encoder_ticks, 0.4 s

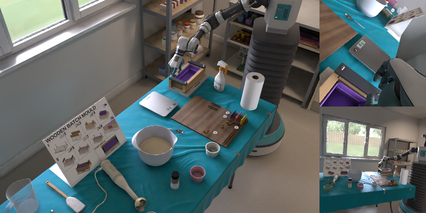R joints 4 55 78 49 -52 10, 437 -613 128, -2 0 -100, 95 -30 -2, 17, tips 17 24 107, 17 68 108, 6 43 74, -10 41 66, -21 39 60. Torso joints 407. Base. Camera 2171 -239 1434, -71 -20 -67, -27 96 0
2098,2679,2933,2609,1460,2157,17,17,24,107,17,68,108,6,43,74,-10,41,66,-21,39,60,407,0,0,2048

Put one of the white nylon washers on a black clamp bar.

2106,2673,2933,2600,1450,2157,12,17,28,105,17,64,106,6,43,73,-10,41,65,-21,39,58,407,26,12,2107
